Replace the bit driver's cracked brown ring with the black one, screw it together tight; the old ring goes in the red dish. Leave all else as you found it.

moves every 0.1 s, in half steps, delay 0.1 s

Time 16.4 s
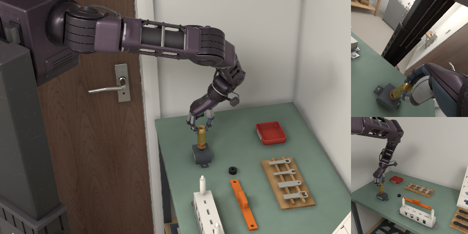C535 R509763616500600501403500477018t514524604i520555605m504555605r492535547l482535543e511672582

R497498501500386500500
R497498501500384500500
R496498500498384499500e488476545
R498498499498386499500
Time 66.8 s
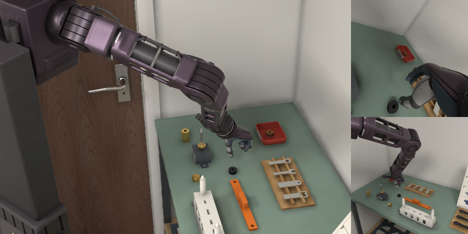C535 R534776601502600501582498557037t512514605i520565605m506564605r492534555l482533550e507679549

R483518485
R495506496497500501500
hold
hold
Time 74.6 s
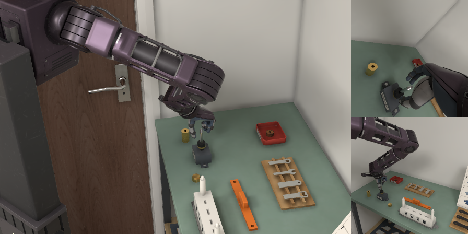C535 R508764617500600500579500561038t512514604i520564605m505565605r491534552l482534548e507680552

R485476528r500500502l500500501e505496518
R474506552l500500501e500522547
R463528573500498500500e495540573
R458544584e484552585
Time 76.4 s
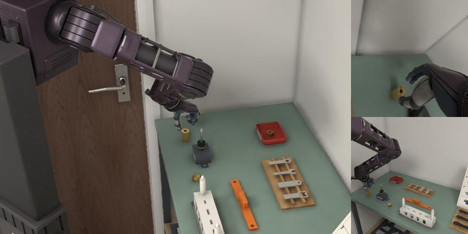C535 R496776641500600500579500562037t513515604i520564605m505564605r491533556l482533550e502693576

R498534499t500504500i500496500m500495500
R498524499t500504500i500496500m500495500
R498512499i500496500m500495500
Rt500504500i500496500m500495500
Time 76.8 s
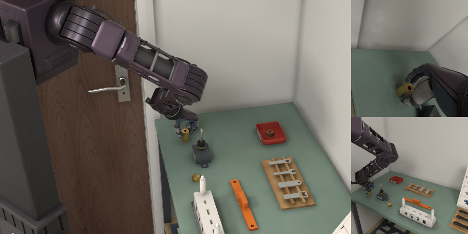C535 R496784641500600500578500562025t513520604i520558605m505557605r491533556l482533550e498698578

Rt500499500i500496500m500497500
Ri500496500m500500499
Ri500496500m500500499
Ri500495500
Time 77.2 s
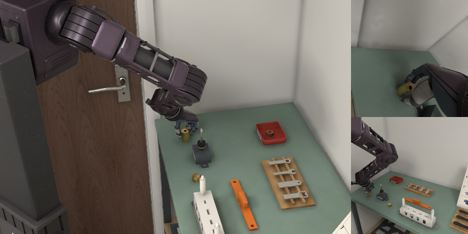C535 R496784641500600500579500562023t513519605i520554605m505555605r491533556l482533550e498698578

R498496499t500506499i499499499m500497499
R499474497t501511498i499498499m500495499r500500498l500500498e516480494
R504448491t501509498i499499499m500496499
R511428476t500508498i500498499m500496499r500500497
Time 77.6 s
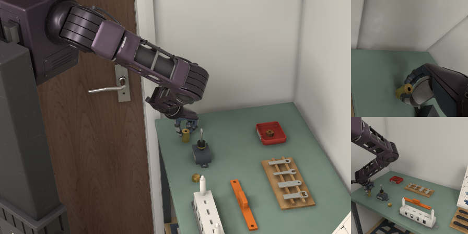C535 R496781640500600500579500562020t513521604i520553605m505555605r491533555l482533549e499696577

R519418460t500508498i499497499m500494498l501500498
R526416444t500510498i499496499m500493498r500500498
R531420433500502500500t500511498i499495499r500500498l501501498e529434423
R535426430t500513497m499492497r500500498l500500498e522432420
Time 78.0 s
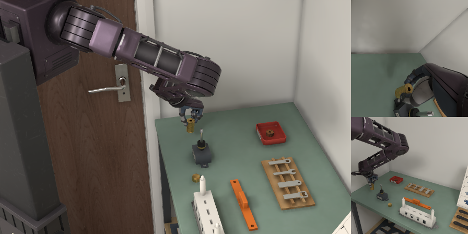C535 R501764631500600500579500562019t513522604i520553605m506554605r492533552l482533547e507686566

R534436432t500514496i499494498r500500498e512438422
R525462447m499491496r500500498l500500498
R516484466500502500500r500501498
R507498486r500501498l500501498
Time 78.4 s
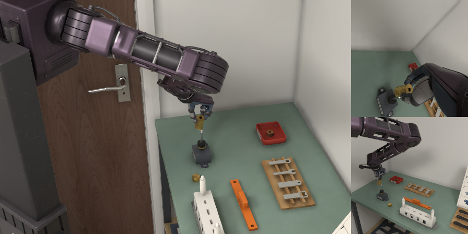C535 R508753618500600500579500561018t513522604i519552605m505554606r492533550l482533545e510674550

R500500496
hold
R498500499
Ri500496499r500501499l500501499
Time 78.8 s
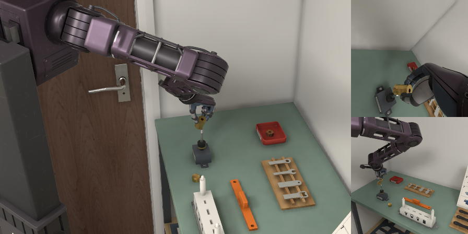C535 R508753617500600500580500561018t513522604i519552604m505554606r492534548l482534543e509673548

hold
hold
R497492501
R497484501t499513496r500501500
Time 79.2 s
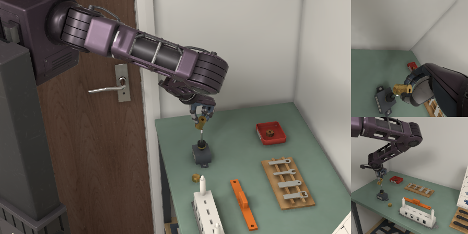C535 R509753617500600500580500561018t513522604i520552605m505554606r492535547l482535542e509673548

R496478503
R496480503
R496488503
hold
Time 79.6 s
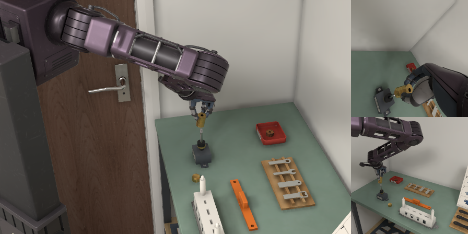C535 R508750617500600500580500561017t512523604i520551604m505554606r492536547l482535542e509671547

hold
R497498501i499498499m500490495
hold
hold
R497500501495500496500
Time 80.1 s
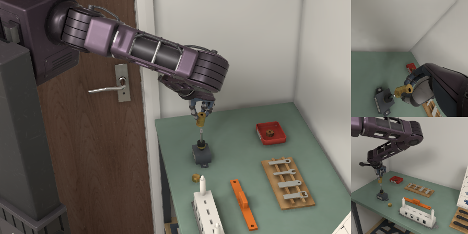C535 R508749617500600500580500561018t512522604i520551604m505554605r492536547l482535542e509671547

R496500503493500492500
R496502505491500491500
R494504504490500489500
R494504504490500489500
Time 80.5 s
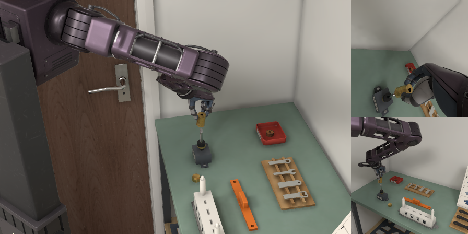C535 R508750617504600496579499561018t512522604i520551604m505554605r492536547l482535542e510672550

R495504502491500487500
R495502502491500487500
R494502504490500489500
R494502504491500491500
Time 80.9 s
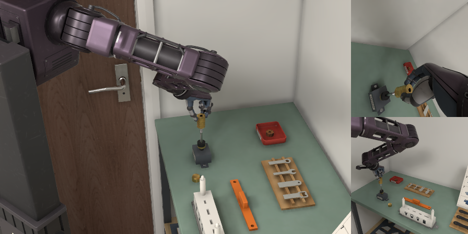C535 R508751617514598489579496561018t512522604i520551604m505554605r492536547l482535542e510675555

R496502503493500492500
hold
hold
hold
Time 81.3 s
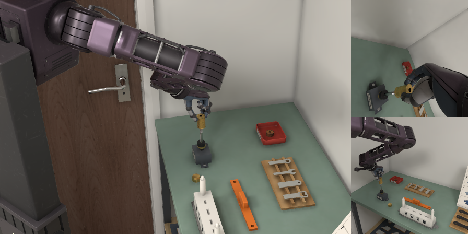C535 R508751618519597484579495561018t512522604i520551604m505554605r492536547l482535542e510677558

hold
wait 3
R497500501
R497502501498500504500
R496504503497500505500
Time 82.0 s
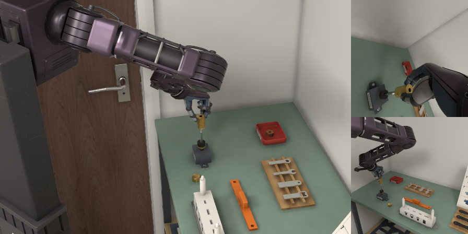C535 R508752618518597484579495561018t512522604i520551604m505554605r492536547l482535542e510677558

R499506502
R497508501t499513497i500498500m500489495
R497510501
R497510501
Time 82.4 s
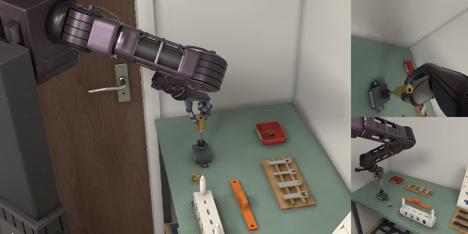C535 R507754618516597483579498561018t512522604i520551604m505554605r492536547l482535542e510678558

R497508501
R498506499
hold
hold
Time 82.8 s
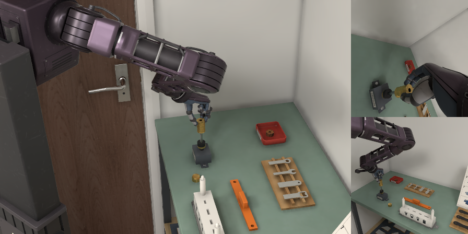C535 R507756618516597483579498561018t512522604i520551605m505554605r492536547l482535542e509679559

R497498501
hold
R497508501e501498507
R497524501
R497536501
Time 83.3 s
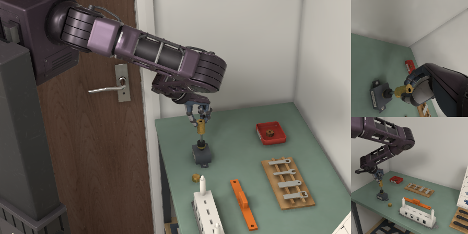C535 R508757618516597483579498561018t512522604i520551605m505554605r492536547l482535542e509679559

R497540501
R497536501
R497526501
R498516499
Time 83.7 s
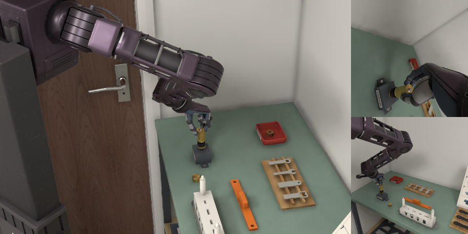C535 R507765618516597483579498561018t512522604i520551605m505554605r492536547l482535542e508683562

hold
Rt500507499i500499500m500494498
Rt501500500i500501500m500500501
Rt500498500i500502500m500502500
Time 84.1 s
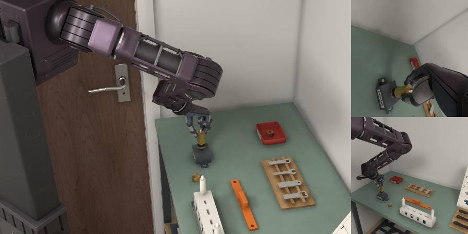C535 R507766618516597483579498561018t512522605i520551605m505554605r492536547l482535542e507684562

Rt500496500i500505500m500504500
Rt500493499i500510500m500507499r500500501l500500501
Rt500495500m500507500r500499504l501498504
R497498501t501498500m501504500r500499503l500499503
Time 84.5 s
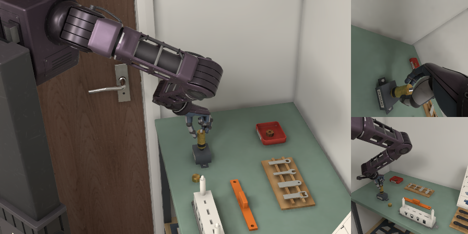C535 R508767618516597483579498561030t512517604i520558605m505560605r492536548l481535543e507684562

Rr500499505l501498505
R497486501t501499500i500503501m500502500r500499504
R497464501m500502500r500499504l500499503
R498452495504500502500
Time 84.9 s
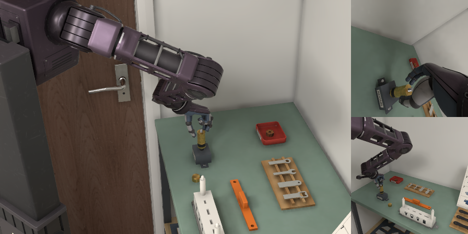C535 R507764618516597483579498561035t513515604i520563605m505563605r492534553l482533548e507684562

R498456481508500506500t500499500i500501500l500500501
R492472456510500511500r500500501l500500501
R488490426510500511500e496464423
R486510407511502510500e488468417
